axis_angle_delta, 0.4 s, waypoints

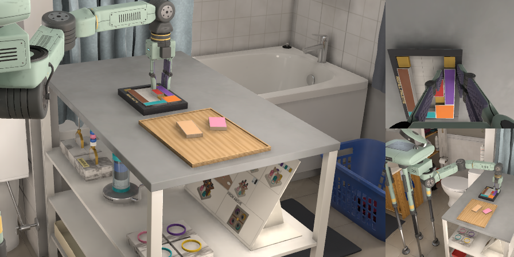R 769 369 39, 0 0 -100, 100 0 0, 31. Base. Camera -121 -1435 745, 45 80 -39, 88 -48 4

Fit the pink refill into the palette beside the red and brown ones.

position: 0.2 -2.0 2.4; rotation: -0.02 0.04 -1.00 1.5; gripper: 6.1
base: 0.0 0.0 0.0
